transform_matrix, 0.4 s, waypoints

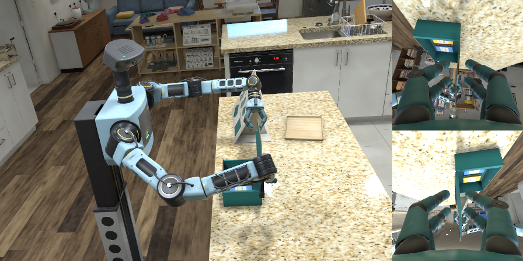R 576 -216 1119, 2 73 -68, -99 9 7, 26, tips 19 -21 131, 19 21 131, -19 21 131, -19 -21 131. L 586 188 1118, -4 -73 -68, 100 1 -7, 25, tips 19 21 131, 19 -21 131, -19 -21 131, -19 21 131. Base. Camera 480 -1425 1969, -10 88 -46, 99 5 -10
right matrix: -0.117 -0.993 0.019 0.576 -0.675 0.093 0.732 -0.216 -0.728 0.073 -0.681 1.119; gripper: 0.026; thumb: 0.019 -0.021 0.131; index: 0.019 0.021 0.131; middle: -0.019 0.021 0.131; ring: -0.019 -0.021 0.131
left matrix: -0.062 0.997 -0.043 0.586 0.681 0.011 -0.732 0.188 -0.729 -0.074 -0.680 1.118; gripper: 0.025; thumb: 0.019 0.021 0.131; index: 0.019 -0.021 0.131; middle: -0.019 -0.021 0.131; ring: -0.019 0.021 0.131
base: 0.000 0.000 0.000

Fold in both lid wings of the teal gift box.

right matrix: -0.066 -0.998 0.023 0.580 -0.680 0.062 0.731 -0.213 -0.730 0.033 -0.682 1.117; thumb: 0.019 -0.020 0.130; index: 0.019 0.021 0.130; middle: -0.019 0.021 0.130; ring: -0.019 -0.020 0.131
left matrix: -0.008 0.999 -0.040 0.590 0.685 -0.023 -0.728 0.184 -0.729 -0.033 -0.684 1.116; gripper: 0.026; index: 0.019 -0.022 0.131; ring: -0.019 0.022 0.131
base: 0.000 0.000 0.001
